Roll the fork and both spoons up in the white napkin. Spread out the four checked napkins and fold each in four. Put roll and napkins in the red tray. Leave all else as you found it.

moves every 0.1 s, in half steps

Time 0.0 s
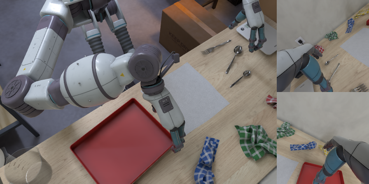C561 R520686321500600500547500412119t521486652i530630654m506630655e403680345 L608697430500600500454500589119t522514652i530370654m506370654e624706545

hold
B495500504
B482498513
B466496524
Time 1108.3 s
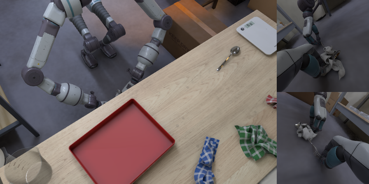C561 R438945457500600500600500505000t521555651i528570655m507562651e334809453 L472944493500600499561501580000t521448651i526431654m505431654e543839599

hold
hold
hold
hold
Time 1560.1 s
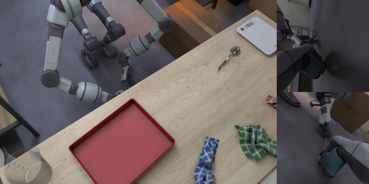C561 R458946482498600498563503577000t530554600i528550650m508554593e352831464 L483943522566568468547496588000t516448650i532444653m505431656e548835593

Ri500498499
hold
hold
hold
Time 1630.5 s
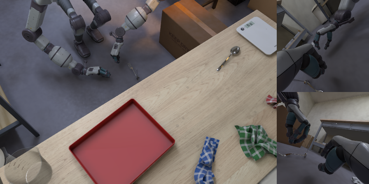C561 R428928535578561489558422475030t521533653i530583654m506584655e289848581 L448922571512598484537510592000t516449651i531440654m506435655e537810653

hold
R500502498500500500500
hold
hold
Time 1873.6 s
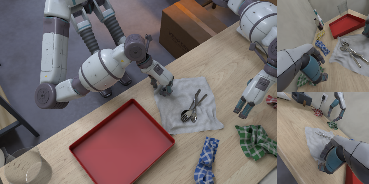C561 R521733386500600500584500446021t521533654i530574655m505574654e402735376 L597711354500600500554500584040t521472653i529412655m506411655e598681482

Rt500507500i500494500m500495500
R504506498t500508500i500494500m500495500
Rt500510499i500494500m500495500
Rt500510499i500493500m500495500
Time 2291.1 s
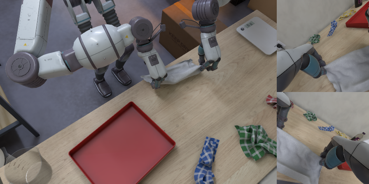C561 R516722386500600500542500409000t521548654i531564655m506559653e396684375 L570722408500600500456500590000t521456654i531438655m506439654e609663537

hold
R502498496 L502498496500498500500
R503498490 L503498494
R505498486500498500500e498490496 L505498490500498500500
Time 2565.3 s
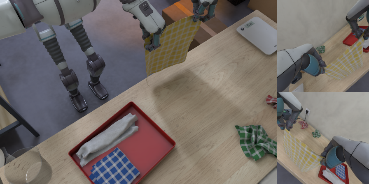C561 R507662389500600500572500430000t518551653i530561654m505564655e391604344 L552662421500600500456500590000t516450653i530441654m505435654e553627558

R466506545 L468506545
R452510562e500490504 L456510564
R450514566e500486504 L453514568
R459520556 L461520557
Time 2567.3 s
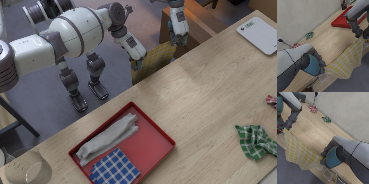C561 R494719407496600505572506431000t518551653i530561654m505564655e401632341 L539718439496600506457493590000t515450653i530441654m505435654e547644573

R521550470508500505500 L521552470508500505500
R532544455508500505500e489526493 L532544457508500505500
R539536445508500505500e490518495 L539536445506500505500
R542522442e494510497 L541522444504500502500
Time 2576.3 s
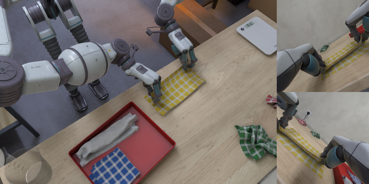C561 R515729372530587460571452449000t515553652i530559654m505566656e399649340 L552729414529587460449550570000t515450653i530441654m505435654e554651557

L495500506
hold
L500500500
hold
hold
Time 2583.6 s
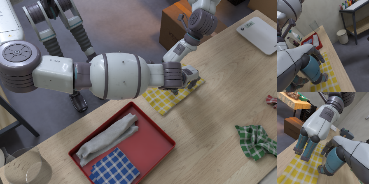C561 R544720378501600501578499562044t521526653i530590655m506590654e415640347 L531719398499600499573501568044t522474653i530410654m506410654e562640524

R519520512498488502500 L487520485502512498500
R509528507 L493528491
R502546502e510524505 L496546498500502500500
R500560502500500500500e508532505 L498558500
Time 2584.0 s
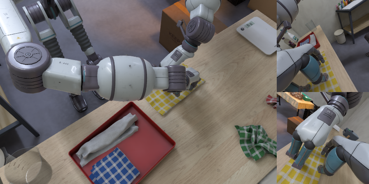C561 R545726379500600500576500565044t521526653i530590655m506590654e420645349 L529725397500600500576500565044t522474653i530410654m506410654e563642519

R500546500e508524505 L500548500
R500522500e504512502 L502520500
hold
hold
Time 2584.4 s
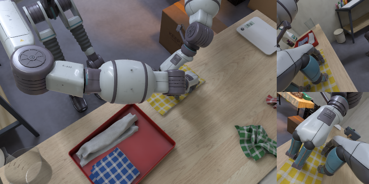C561 R546732379500600500576500565044t521526653i530590655m506590654e420648350 L530731397500600500576500565044t522474653i530410654m506410654e563644518

hold
hold
hold
R502500498
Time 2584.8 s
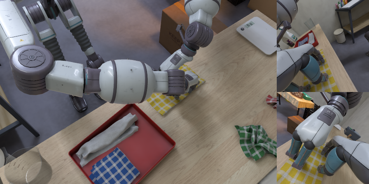C561 R545732379500600500576500565044t521526653i530590655m506590654e420648350 L529731397500600500576500565044t522474653i530410654m506410654e563644518

R500500498
hold
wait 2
L500502500
R500504500 L500504500
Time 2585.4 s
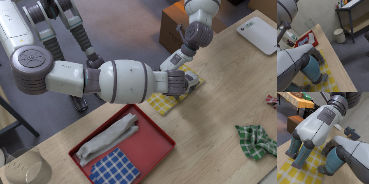C561 R546732379500600500576500565044t521526653i530590655m506590654e420649350 L529731397500600500576500565044t522474653i530410654m506410654e563644518

R500506500 L500506500
R500508500 L500506500
R500508500 L500506500
R500508500 L500506500
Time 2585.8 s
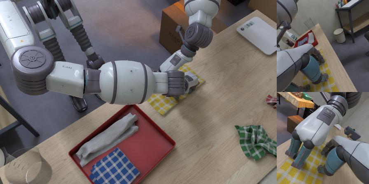C561 R546733379500600500576500565044t521526653i530590655m506590654e420649350 L529733397500600500576500565044t522474653i530410654m506410654e563645518

R500508500 L500508500
hold
L502508500
R500508500
Lt500499501i501500501
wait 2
Li500499500
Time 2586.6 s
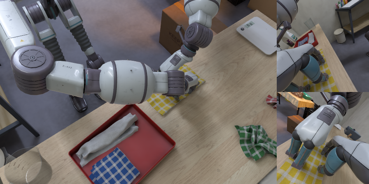C561 R546733379500600500576500565044t521526653i530590654m506590654e420650350 L529733397500600500576501565044t522474654i530410655m506410654e563645518

Rt501504500i500497500m500497500 Lt499496500i500504500m500503500
Rt500506500i500495500m500495500 Lt499494500i500506500m500505500
L500508500t500493500m500505500
Rt500505500i500495500m500495500 L502506500t500494500i500507500m500505500
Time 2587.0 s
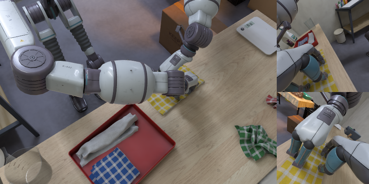C561 R545733379500600500576500565035t521530653i530586654m506585654e420650350 L529732397500600500576500565034t521469654i530415655m506415654e563645518

Rt501505500i500495500m500495500 Lt500494500i500506500m500505500
Ri500495500m500495500 L502508500t500494499i500507499m500505500
Rt500505500i500495500m500495500 Lt500494499i500507499m500505500
Rt500505500i500495500m500495500 Lt500494500i500506500m500505500
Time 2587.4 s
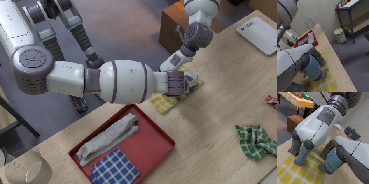C561 R545733379500600500576500565026t521533654i530580655m506579654e420649350 L529733397500600500576500565020t521463653i530423654m506421655e563645518

Rt500505500i500495500m500495500 L502506500m500505500
Rt500506500i500495500m500495500 Lt500496500i500504500m500505500
Rt500506500i500495500m500495500 L502508500t500494500i500506500m500505500
Rt500507500i500495500m500495500 Lt500494500i500506500m500505500
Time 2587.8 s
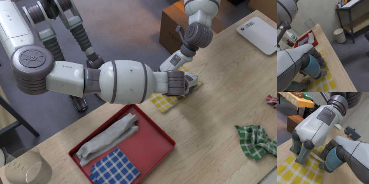C561 R545733379500600500576500565016t521538654i530574655m506573654e420649350 L529732397500600500576500565012t521459654i530427655m506427655e563645518

Rt501507499i500495500m500495500 Lt500494500i500506500m500505500
Rt501507499i500494500m500495500 Lt501493499i500507499m500505500
Rt501507500i500494500m500495500 Lt501493499i500507499m500505500
Rt500505500i500494500m500495500 Lt500493499i500507499m500506499
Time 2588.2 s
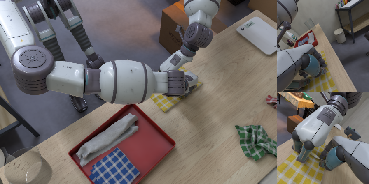C561 R546733379500600500576500565002t522545654i530568655m506567655e421650350 L529732397500600500576501565000t521453654i530433655m506433655e563645518

Rt500505500i500493500m500495500 Lt500499500i500501500m500506500
Rt500502499i500493498m500494499 Lt500497499i500502499m500503500
Rt501514495i499489496m501495497 L502508500t502485495i499510496m500503498
Rt503528490i499482493m501490495 Lt503473490i499519493m501506496
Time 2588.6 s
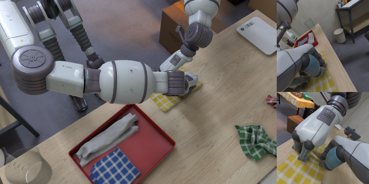C561 R546733379500600500576500565000t521543654i530562655m506565655e420650350 L529732397500600500576500565000t521452654i530434655m506437654e563645518

R500508498t504540483i499477489m501487493 Lt505463484i498525489m501510494
hold
hold
R500508498 Li496524489
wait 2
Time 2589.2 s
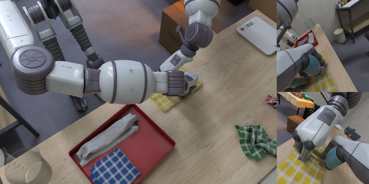C561 R545733379500600500576500565000t521546654i529564655m504565655e420650350 L529732397500600500576500565000t521450654i532435655m506438654e563645518

hold
R500510498
hold
R500508498
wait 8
R502504498 L500504500
R500496498 L502496500
R500488498 L502488500
R500478498 L502478500
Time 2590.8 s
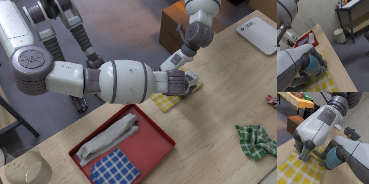C561 R546731379500600500576500565000t521546654i529564655m504565655e420649350 L530731397500600500576500565000t521450653i532435655m506438654e563645518

R500472500 L500474500i497525489
R500472502 L500472500
R500474502 L500476500t505465484i497525488
R500476502 L502478500502502500500m501510495
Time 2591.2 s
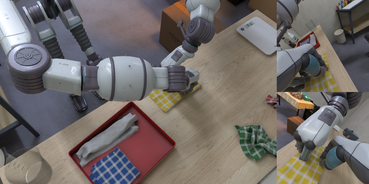C561 R545725379500600500576500565000t521546654i529564655m504565655e419646349 L530725397500600500576500565000t521450653i530436655m506438653e563643519

R500482500e504480500 L502482500
R500488500e502486500 L500486500
R500492500 L500492500
Li497520490
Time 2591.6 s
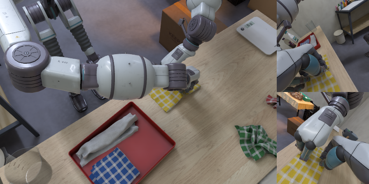C561 R545723379500600500576500565000t521546654i529564655m504565655e419644349 L530723397500600501576500565000t521447653i531440654m505438654e563642519

hold
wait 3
R500500502
hold
hold
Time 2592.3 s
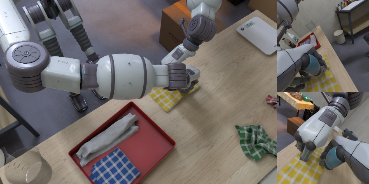C561 R545723379500600500576500565000t521546654i529564655m504565655e419644349 L530723397500600501576500565000t520447653i531439654m505438654e563642519

hold
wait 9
R500484500 L500484500
R500466500 L500468500e500482504
R500450500500500502500 L500452498e499476506
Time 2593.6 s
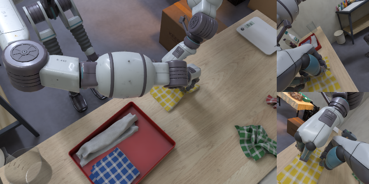C561 R545718379500600500576500565000t521546654i529564655m504565655e419642349 L530718397500600501576500565000t520447653i531439654m505438654e563641520

R500444500 L500446498e499478506
R502438498 L500440498e499482508
R502438496 L502438496e499480506
R504440496 L502442496e498476500
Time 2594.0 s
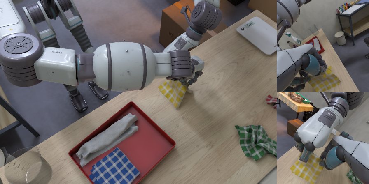C561 R546707379500600500576500565000t521546654i529564655m504565655e418635349 L530707396500600500576500565000t520447653i531439654m505438654e562636521

R502448496 L502450496
R503452492 L503456490
R499474486 L501470486
R503470472500498500500 L501468470500498500500
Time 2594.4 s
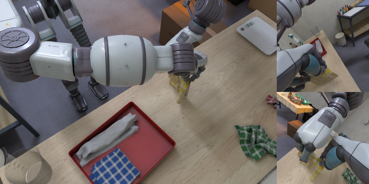C561 R546696377499600500576500565000t521546654i529564655m504565655e418630349 L531697394500600501576500565000t520447653i531439654m505438654e562633519

R500470460 L498470458
R497474447 L495474449
R495476443500498500500e496496498 L493476443e499482446
R493480441e498496498 L492480439500498498500e499482444
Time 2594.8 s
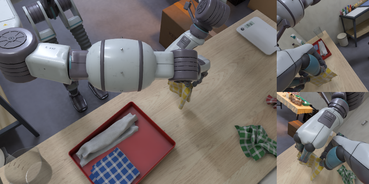C561 R546691368500600500575500566000t521546654i529564655m504565655e417630349 L530692385500600501576500565000t520447653i531439654m505438654e562630510

R493486441e498500498 L492484441e495486445
R493490443500498500500e498506498 L489490443498498500500e493492449
R489498447e496508498 L487498447498498500500e495494451
R485506446e494510495 L483506446500498500500e493498449
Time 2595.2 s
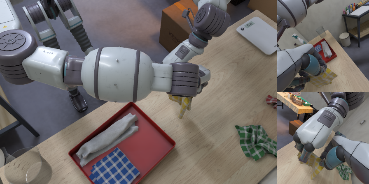C561 R543689354500600500574500567000t521546654i529564655m504565655e417631348 L527690371500600501575499566000t520447653i531439654m505438654e561629498

R483506444498498500500e492508495 L481506442500498500500e493498445
R479514442e493514493 L477514442500496500500e487502445
R479512442500498500500e495516493 L477514442e487502449
R479512446e492512495 L477512446e489502449
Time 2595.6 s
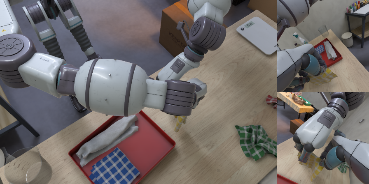C561 R539692342500600500573500568000t521546654i529564655m504565655e415634347 L523693359500600501574499568000t520447653i531439654m505438654e559628486

R480514452 L478514452e488504455
R483514462 L481512462498498500500
R487510473 L489510473
R493504485498498500500 L493504485
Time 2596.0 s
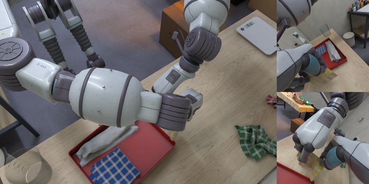C561 R536694335500600500573500568000t521546654i529564655m504565655e413636346 L519695351500600501573499568000t520447653i531439654m505438654e556629477

hold
hold
hold
hold
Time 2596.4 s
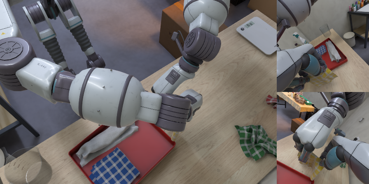C561 R536694335500600500572500569000t521546654i529564655m504565655e413636346 L519695351500600500573500568000t520447653i531439654m505438654e556630477

hold
hold
hold
hold
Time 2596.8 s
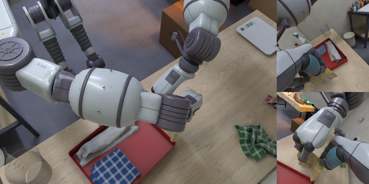C561 R535694335500600500572500569000t521546654i529564655m504565655e413636346 L519695351500600500573500568000t520447653i531439654m505438654e556630477

hold
hold
hold
hold
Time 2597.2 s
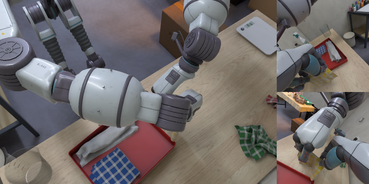C561 R535694335500600500572500569000t521546654i529564655m504565655e413636346 L519695351500600500573500568000t520447653i531439654m505438654e556630477

hold
hold
hold
hold
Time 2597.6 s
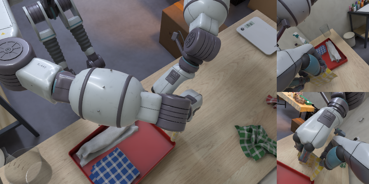C561 R535694335500600500572500569000t521546654i529564655m504565655e413636346 L519695351500600500573500568000t520447653i531439654m505438654e556630477

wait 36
R506514505 L504512502
R509530507 L509526507
R509542509 L511538509
R508544505e506518503 L509540507e503512506
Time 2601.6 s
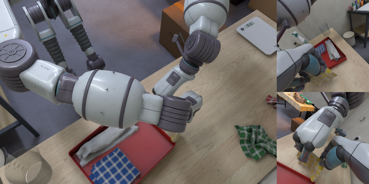C561 R537699336500600500572500569000t521546654i529564655m504565655e415640347 L520700352500600500573500568000t520447653i531439654m505438654e557632478

R498540498502500500500e496516502 L498538498500500498500
R487532489502500498500 L487532487500500496500
R476528480502500496500 L476528480502500496500
R470528473505500494500 L470528473505500494500
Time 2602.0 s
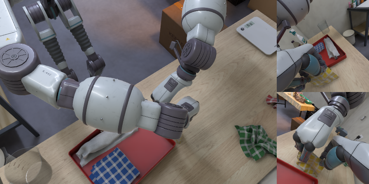C561 R535707334500600501572499569000t521546654i529564655m504565655e413643346 L519707351501600501573498568000t520447653i531439654m505438654e556634475

R471522471505500494500 L471522471505500494500
R473520471507500495500 L471518471505500494500
R473516471507500495500 L472516473505498494500
R471514471505500494500e471514487 L470516473505500494500e480490456
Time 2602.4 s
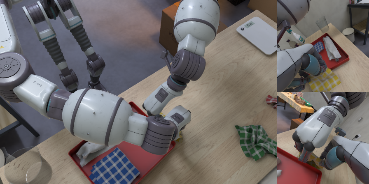C561 R529711328505600505572493569000t521546654i529564655m504565655e407649343 L512711345505600505573492568000t520447653i531439654m505438654e552634466

R469516471505500494500e471512487 L471516471505500494500
R469518471507500495500e473518489 L467518471505500492500
R467524469507500495500e473526491 L467524469505500492500
R469524469507500495500e472526493 L469524469505500494500
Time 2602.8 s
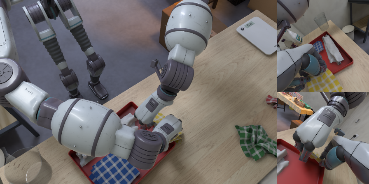C561 R522715323509599509572487568000t521546654i529564655m504565655e401653340 L506715339510599509572486568000t520447653i531439654m505438654e547632456

R474522473505500494500e478520494 L474520473505500494500
R480520480504500496500 L480518482504500496500
R491508491 L487508489502500498500
hold
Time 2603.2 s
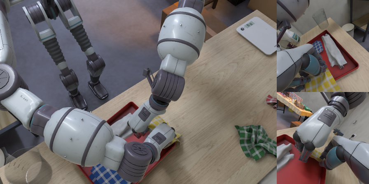C561 R518719318512599512571483568000t521546654i529564655m504565655e397656340 L502719335513598512572482567000t520447653i531439654m505438654e543633449

hold
R500500500
hold
hold
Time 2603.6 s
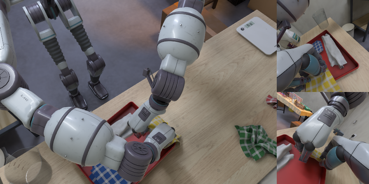C561 R518719318512599512571483568000t521546654i529564655m504565655e398656340 L502719335513598512572482568000t520447653i531439654m505438654e543633449

hold
R494504495500500498500 L494506495500500498500
R489510491502500496500 L489510491502500498500
R483516484504500496500 L483514484502500496500
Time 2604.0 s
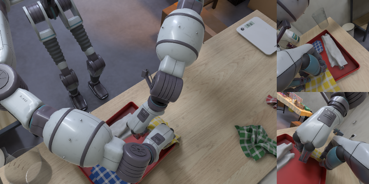C561 R517719318513598512571482568000t521546654i529564655m504565655e396657339 L501719334513598512572482568000t520447653i531439654m505438654e542633447

R480518480504500496500 L482516480505500494500
R478518480504500496500 L478518478505500494500
R478518480505500494500 L478518478505500494500e473498465
R480516478505500494500 L478516480505500494500e471494463
